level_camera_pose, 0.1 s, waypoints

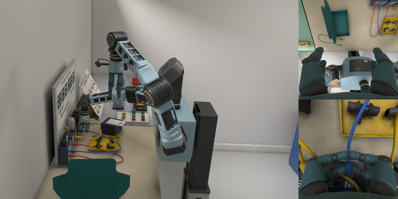R -354 987 1939, -1 100 0, 6 0 -100, 0, tips 19 -7 109, 19 8 109, -19 13 109, -19 -10 107. L -117 487 1392, 0 100 0, -3 0 100, 112, tips 19 66 131, 19 -66 131, -19 -66 131, -19 66 131. Base. Camera 1032, 2 35 94, 100 -6 0
R412747735499600500506500400000t500500500i500500500m500500500r500500500 L471622598500600500497500600112t500500500i500500500m500500500r500500500 B500500500

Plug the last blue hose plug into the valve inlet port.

R412747735500600500505500400000t500517482i500476472m500476472r500522475 L470622598500600500497500600112 B500500501
